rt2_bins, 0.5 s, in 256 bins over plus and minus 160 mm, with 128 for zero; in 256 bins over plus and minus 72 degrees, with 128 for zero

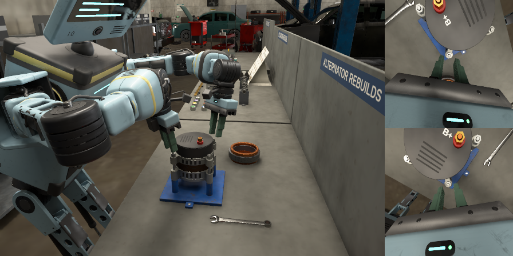R 401 -132 1023, 16 14 -98, 68 -73 1, 24. L 532 -9 1021, -15 -14 -98, -68 73 0, 24. Base. Camera 569 -884 1397, -12 92 -38, 99 12 -2

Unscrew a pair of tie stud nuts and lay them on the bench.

0 125 130 118 128 128 91 212 128 125 119 128 128 91 213 128 128 128
